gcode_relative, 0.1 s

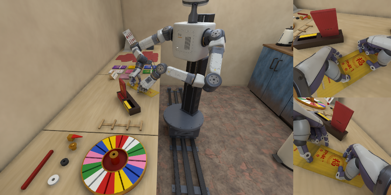R 535 -124 10, 10 25 -96, 99 1 10, 21, tips 17 21 106, 17 72 108, 6 43 75, -10 40 66, -21 39 60. L 538 -33 19, -14 -49 -86, -99 8 12, 50, tips 15 -3 124, 15 -92 125, 6 -44 74, -10 -41 66, -21 -39 60. Base. Camera 1094 689 525, -53 -65 -54, -76 65 -4

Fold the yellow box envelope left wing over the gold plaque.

T1 G91 G1 X0.2 Y-0.1 Z-0.4 A-0.1 B2.3 C0.2 S22.1
T2 G91 G1 X0.0 Y0.0 Z0.0 A0.0 B0.0 C0.0 S50.5
